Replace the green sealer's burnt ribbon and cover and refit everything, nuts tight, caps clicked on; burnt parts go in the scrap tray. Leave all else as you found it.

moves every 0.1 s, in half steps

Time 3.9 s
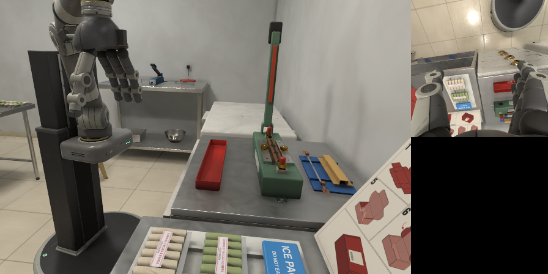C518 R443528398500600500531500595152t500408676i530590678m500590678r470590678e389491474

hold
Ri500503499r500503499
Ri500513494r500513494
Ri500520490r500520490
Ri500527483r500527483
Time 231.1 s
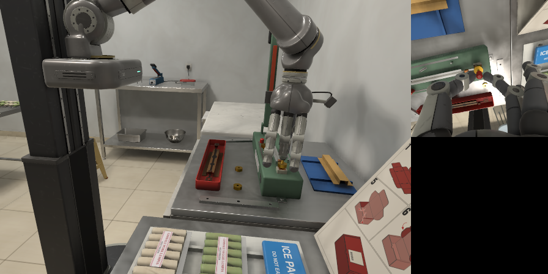C518 R555561407498600495463495407016t500479674i530602674m500518678r470601674e497432463

R500522500i500516490m500503501r500514491
R500520500t500498501i500511492r500514491
R498510501i500505496r500514489
R498502501i500513489r500511491
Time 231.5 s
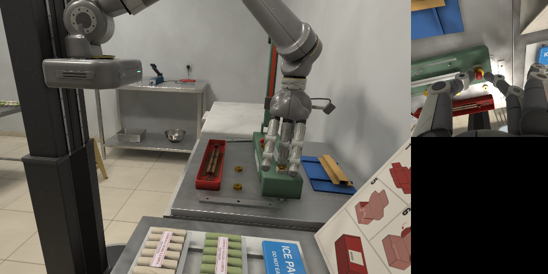C518 R555564407498600495463495407019t500478675i530613667m500520678r470619661e498434462

Rt500499501
Rt500503501i500510492m500496500
Rt500504500m500495500
Rt500505500m500495500r500501499
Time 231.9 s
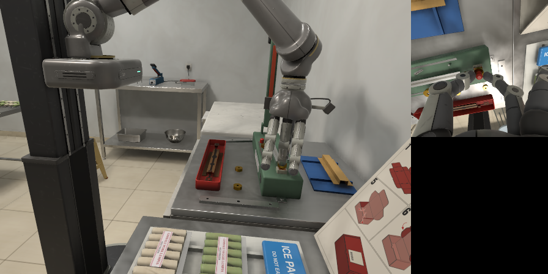C518 R555564407498600495463495407015t500479676i530624658m500518678r470624658e498434462

R500500500t500505500m500495500
Rt500501500m500498500
Rt500513494i500497502m500478490r500497503
Rt500526486i500494506m500460475r500493506
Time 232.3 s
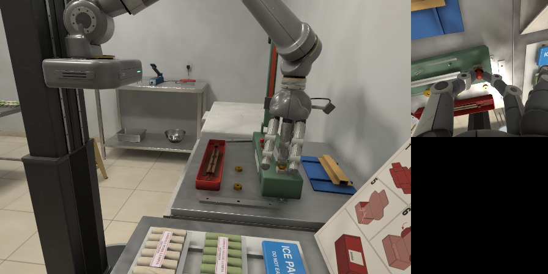C518 R555564407498600495463495407010t500482676i530624658m500515678r470624657e498434462

Rt500535479i500493506m500449463r500493506
Rt500534480i500492506r500492506
Ri500492506r500492506
Ri500492506r500492506
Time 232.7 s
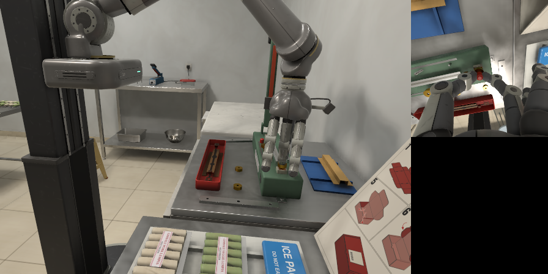C518 R555564407498600495463495407007t500484674i530613666m500514677r470613666e498434462

Ri500492505r500492505
Ri500492505r500492505
Ri500492505r500492505
R500496500i500492505r500492505
